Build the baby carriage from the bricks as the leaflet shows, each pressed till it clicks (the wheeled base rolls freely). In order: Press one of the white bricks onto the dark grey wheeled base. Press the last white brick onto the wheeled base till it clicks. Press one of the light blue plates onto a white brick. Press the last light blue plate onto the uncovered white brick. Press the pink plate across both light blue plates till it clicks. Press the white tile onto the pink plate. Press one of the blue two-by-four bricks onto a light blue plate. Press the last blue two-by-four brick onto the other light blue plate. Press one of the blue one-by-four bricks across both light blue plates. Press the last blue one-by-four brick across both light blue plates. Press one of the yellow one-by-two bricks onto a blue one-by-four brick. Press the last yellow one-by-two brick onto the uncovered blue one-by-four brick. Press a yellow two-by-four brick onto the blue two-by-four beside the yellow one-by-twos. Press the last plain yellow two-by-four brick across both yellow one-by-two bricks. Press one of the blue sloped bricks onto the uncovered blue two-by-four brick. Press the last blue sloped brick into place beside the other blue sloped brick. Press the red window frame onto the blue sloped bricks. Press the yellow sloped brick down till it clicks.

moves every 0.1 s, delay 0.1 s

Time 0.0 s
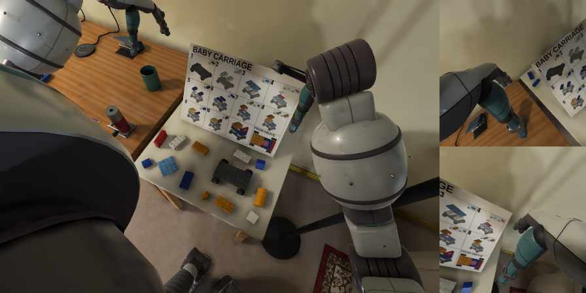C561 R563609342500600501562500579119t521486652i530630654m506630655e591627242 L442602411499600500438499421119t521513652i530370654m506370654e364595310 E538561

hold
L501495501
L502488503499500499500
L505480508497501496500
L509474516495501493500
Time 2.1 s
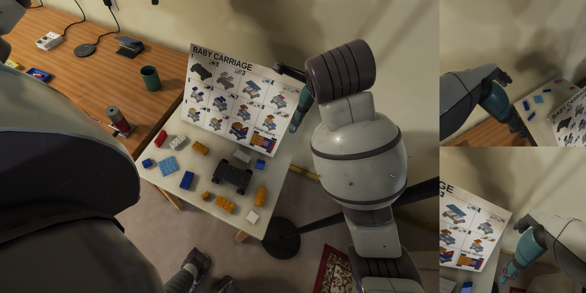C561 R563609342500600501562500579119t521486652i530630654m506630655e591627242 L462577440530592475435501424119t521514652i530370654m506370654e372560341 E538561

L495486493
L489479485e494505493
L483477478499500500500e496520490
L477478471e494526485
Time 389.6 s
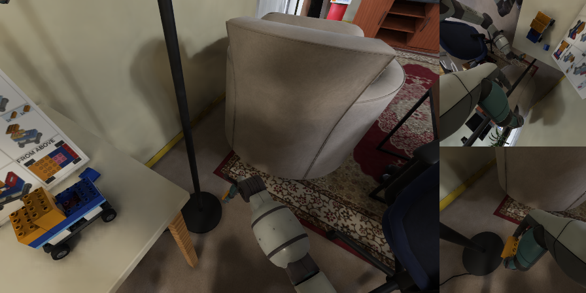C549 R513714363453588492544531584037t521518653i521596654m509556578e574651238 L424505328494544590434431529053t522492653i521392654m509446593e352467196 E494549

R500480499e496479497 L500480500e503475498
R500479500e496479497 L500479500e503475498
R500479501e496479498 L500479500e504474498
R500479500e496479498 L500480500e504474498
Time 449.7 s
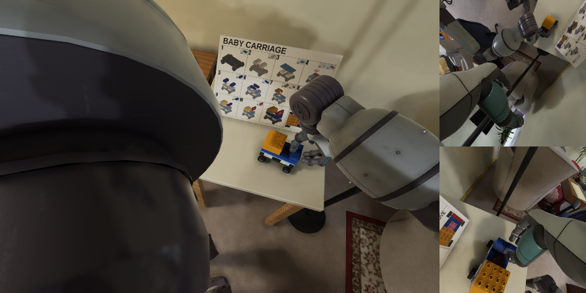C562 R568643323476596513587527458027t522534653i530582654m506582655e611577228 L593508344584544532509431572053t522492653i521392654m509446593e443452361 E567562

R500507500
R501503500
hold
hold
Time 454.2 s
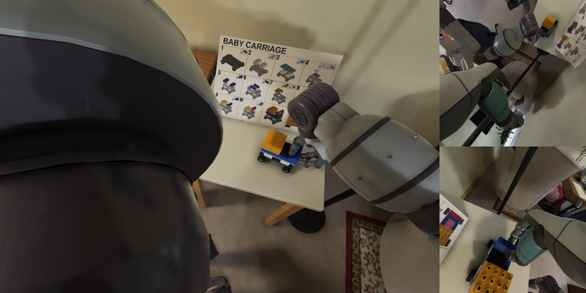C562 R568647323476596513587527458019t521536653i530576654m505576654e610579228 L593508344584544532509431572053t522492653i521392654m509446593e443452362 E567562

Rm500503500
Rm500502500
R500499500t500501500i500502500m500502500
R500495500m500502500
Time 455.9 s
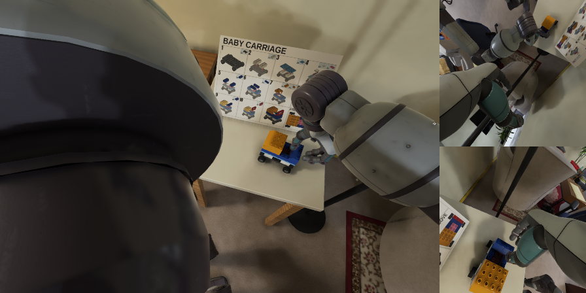C562 R568639323476596513587527458035t521528654i529591657m506576650e612572229 L593508344584544532509431572053t522492653i521392654m509446593e443452361 E567562

Rt501467497i494533495m502485454
Rt501477495i496519495m501499471
Rt500490497m500501487
Rm500500494
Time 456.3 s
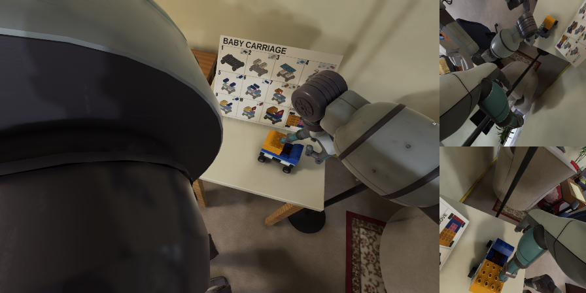C562 R568639323476596513587527458080t522489653i522626654m508555597e612572229 L593508344584544532509431572053t522492653i521392654m509446593e443452361 E567562

hold
hold
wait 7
R499491500500498500500t500508502i499497501e504484504
R498483501500496500500t500512502i499494501e507470507
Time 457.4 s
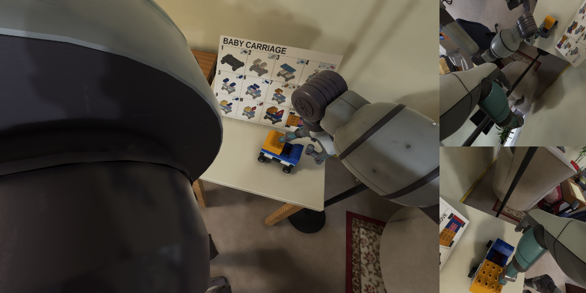C562 R568639323476596513587527458083t521486652i522626654m508554593e612572229 L593509344584544532509431572053t522492653i521392654m509446593e443452361 E567562

R494477503500490499500t500514501i500491500e506467509
R490479504499485499500t500512500i500491499e503475509
R487483506499482498500t500510500i500494499
R486487507499481498500t500510500i500494499
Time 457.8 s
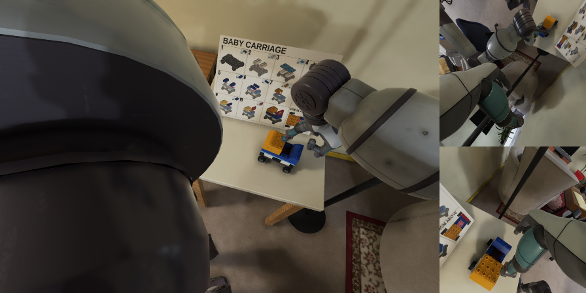C562 R565631324476597509592526470062t521502653i521614655m508554593e614561232 L593508344584544532509431572053t522492653i521392654m509446593e443452361 E567562

R483491507500481499500t500509498i500492500
R483493507500481499500t501510491i500490495e496498506
R482496507500481498500t502510485i501490490e495510505
R482497507500481498500t502509482i502490485e494517504
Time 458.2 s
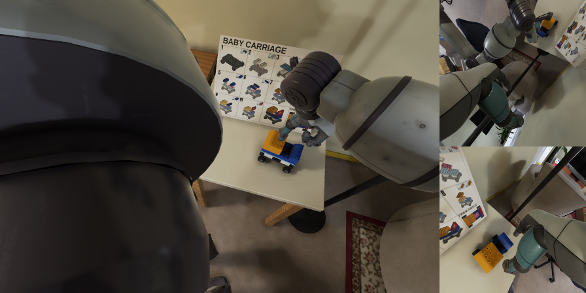C562 R559627326477597502597523496044t522514651i521604654m508554593e614556236 L593508344584544532509431572053t522492653i521392654m509446593e443452361 E567562

R481499507500481499500t502507488i503491485e494518504
R482499507500482499500t500507495i502491491e495509505
R481501507501482498500t500509499i502491497e495509504
R481501507501481498500t500509500i501490500e494514502
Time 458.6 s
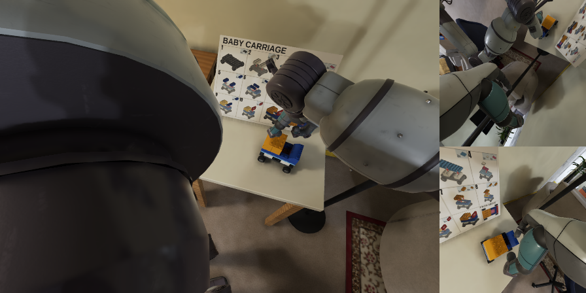C562 R551625329480598495595521522027t524525634i525591636m508554593e611562238 L593508344584544532509431572053t522492653i521392654m509446593e442452361 E567562

R481502507501481499500i500495500e493520501
R482503507501481499500i500495500e493519501
R481504507501481499500t500499500e495513502
R481503507502481499500t500500499e495511501
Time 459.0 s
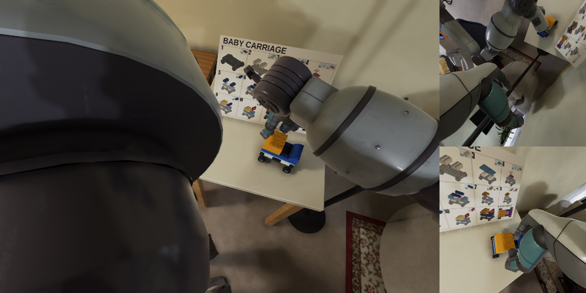C562 R543626332484598491586518548013t524534634i526582636m508554593e608569239 L593508344584544532509431572053t522492653i521392654m509446593e443452362 E567562

R481504506502482499500t500502499e493517499
R482505506502482499500t500500499i500498499m500500499e492522498
R482505506502481499500t500503499i501496498m500500497e491523497
R482506506502481499500t500502501i500500499m500501500e491524497
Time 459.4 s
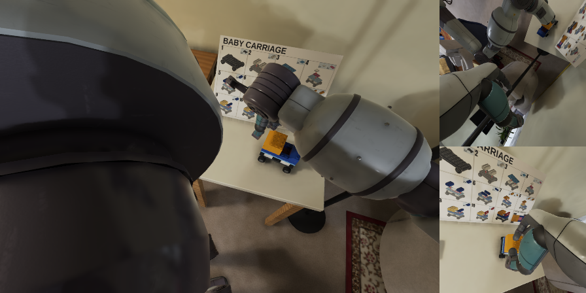C562 R536628335489599489570515570011t524535633i526580636m508554593e605575240 L593508344584544532509431572053t522492653i521392654m509446593e443452361 E567562

R482505507502481499500t500502500i500499500m501500500e490523497
R481506506502481500500t500500501i500502501m500500502e490524496
R482505506502481500500i500501501m500500501e489523496
R482506506502482500500e489524495
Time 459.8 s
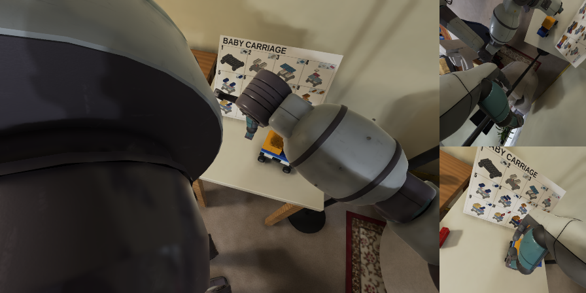C562 R528630337494599489548512587009t524537633i526578635m509554592e601584239 L593508344584544532509431572053t522492653i521392654m509446593e443452361 E567562

R482506506502482500500e489522496
R482507506502481500500e493513498
R482507506502481500500e497505500
R482507506502481500500e495508499
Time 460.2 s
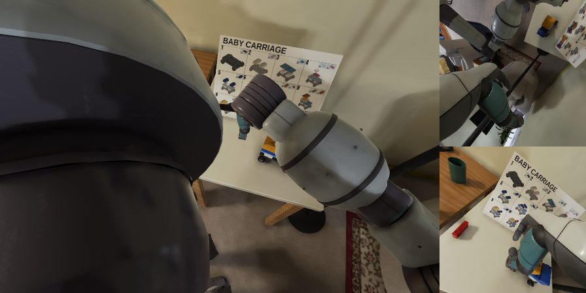C562 R521633340498599490523510597010t524536634i526579636m508554593e597592238 L593508344584544532509431572053t522492653i521392654m509446593e443452362 E567562

R482507506502481500500e491515497
R483507506502481501500e493512498
R483507506502482501500e497504500
R483508505502482501500e494508500
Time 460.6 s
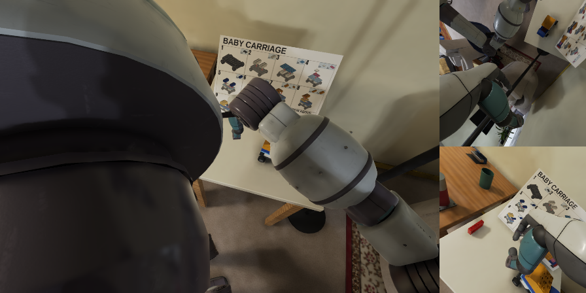C562 R513635343501600493495507600010t524536634i526579636m508554593e594596238 L593508344584544532509431572053t522492653i521392654m509446593e443452361 E567562

R483508505502481501500e490514498
R484509505502481501500e492511500
R484508506502481501500e495502504
R484508506502482502500e492506504
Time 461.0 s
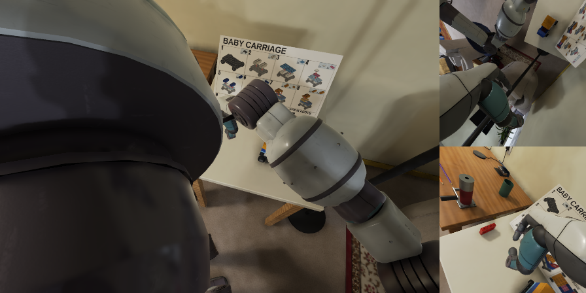C562 R506639345502600496469505595010t524536634i526579636m508554593e591599238 L593508344584544532509431572053t522492653i521392654m509446593e443452361 E567562

R484508506502482502500e488512503
R484509505502481502500e489509505
R484509505502481501500e492502508
R484509506501481501500e488505508
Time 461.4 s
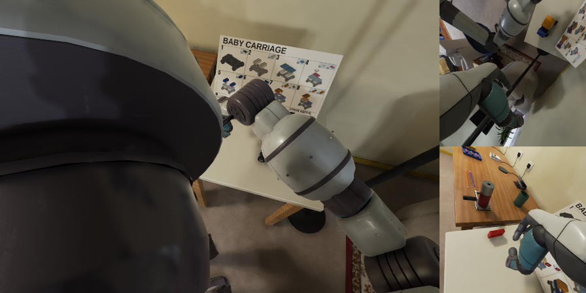C562 R499642347501600499444502583010t524536634i526579636m508554593e587602241 L593508344584544532509431572053t522492653i521392654m509446593e443452361 E567562

R484509506501481502500e483512507
R484509506501481502500e484509509
R484510505501481502500e488502512
R485510505501481502500e490497514
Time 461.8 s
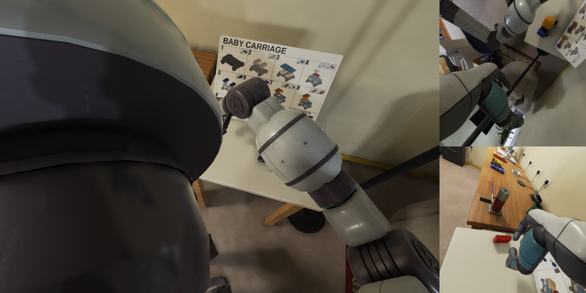C562 R493646350499600501423499564010t524536634i526579636m508554593e582605244 L593508344584544532509431572053t522492653i521392654m509446593e443452361 E567562

R486511505501482502500e489497514
R485511506501482502500e485499515
R485513506501481502500e477507514
R484516506501482502500e470514512
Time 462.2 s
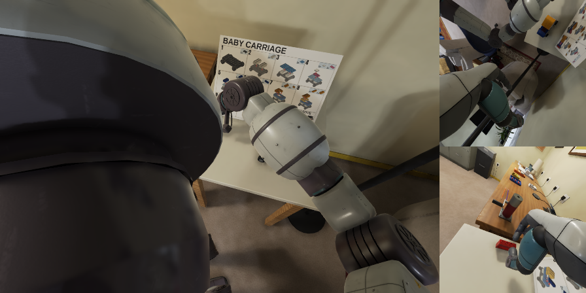C562 R486651352497600502409496541010t524536634i526579636m508554593e576604251 L593508344584544532509431572053t522492653i521392654m509446593e443452361 E567562

R486518504500487501500e474513508
R491517503500493500500
R496511501
hold
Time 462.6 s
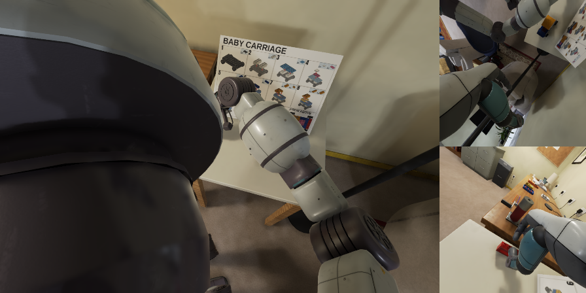C562 R481658354495600501403494523010t524536634i526579636m508554593e567609254 L593508344584544532509431572053t522492653i521392654m509446593e443452361 E567562

R501500500500500500500
hold
hold
R501502503
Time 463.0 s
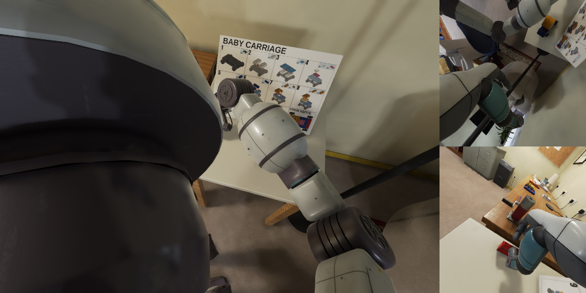C562 R480659354495600501403494522010t524536634i526579636m508554593e566609255 L593508344584544532509431572053t522492653i521392654m509446593e443452362 E567562

R502504504500501500500
R502507503
R501510501
R500509500
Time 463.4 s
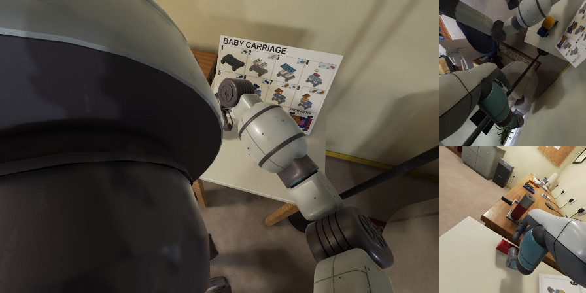C562 R481660355495600501403494523010t524536634i526579636m508554593e565609255 L593508344584544532509431572053t522492653i521392654m509446593e443452361 E567562

R500506500
hold
hold
hold
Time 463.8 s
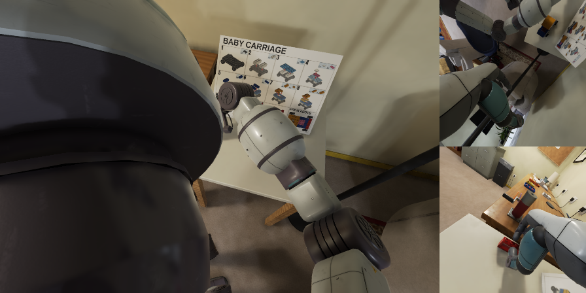C562 R481663355495600501403494523010t524536634i526579636m508554593e564610254 L593508344584544532509431572053t522492653i521392654m509446593e443452361 E567562

Rt500504500i500496500
Rt500505500i500495500
Ri501495500
Rt500503500i501495500
Rt500503500i501495500
